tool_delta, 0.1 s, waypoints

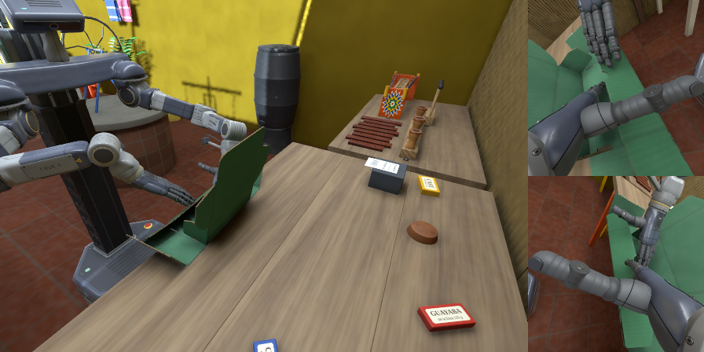R -325 505 610, -14 99 -8, 88 16 45, 96, tips 122 1 31, 27 143 97, 5 153 102, -17 146 96, -38 123 85. L -133 549 728, 7 98 17, 32 -18 93, 96, tips 122 -1 31, 26 -148 91, 4 -158 96, -18 -150 91, -38 -123 85. Base. Camera 1334, 1 53 85, 100 -1 0

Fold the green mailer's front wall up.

R485507508508500496500t500500500i500499500m499500500r499497502l499501499 L502502509494501502500t500500499i500504505m503514515r500505506l500500500 B500501500
